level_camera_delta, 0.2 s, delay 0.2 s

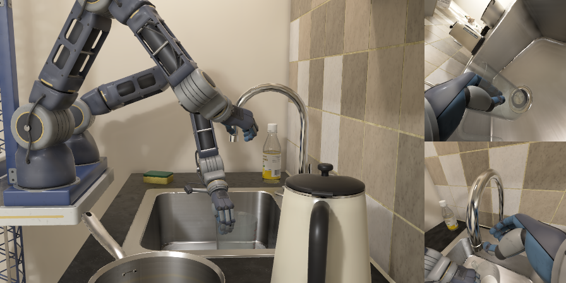R 67 138 1050, -2 64 77, 100 -1 3, 20, tips 13 25 103, 18 57 104, 3 59 104, -10 59 102. L 28 440 1135, 7 97 -23, -29 24 93, 0, tips 14 -35 103, 15 -46 105, 3 -43 104, -10 -41 102. Camera 546, 0 16 99, 100 0 0

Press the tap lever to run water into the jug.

R576530466499505496498t499496502i500501501m500499501r500500500 L500471501496500499500t501471484i502517491m501508496r500503499
